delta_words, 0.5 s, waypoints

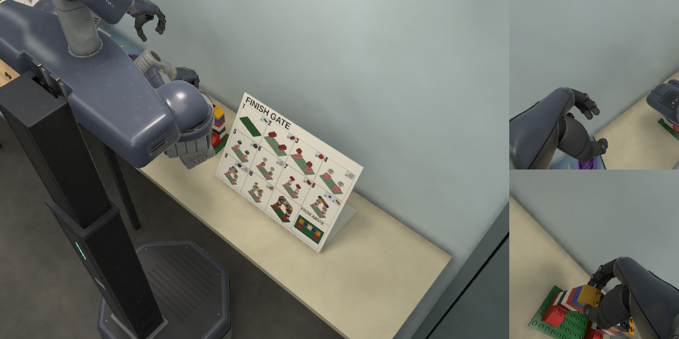R -228 1191 1201, 14 99 -9, 59 -1 81, 26, tips 13 25 124, 23 66 125, 6 66 125, -10 43 56, -22 41 51. L -328 1017 1297, 0 100 0, -73 0 -68, 41, tips 15 -19 124, 24 -75 125, 6 -75 125, -10 -40 66, -21 -39 60. Base. Camera 1328, 0 80 60, 100 1 0

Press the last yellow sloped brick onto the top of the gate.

R up 8 tipnear 1 open 12t501493500i501508500m500508500r500500501l501499501 L down 1 away 2 tipaway 0t500501500i500500500m500500500l500500499 B500500500
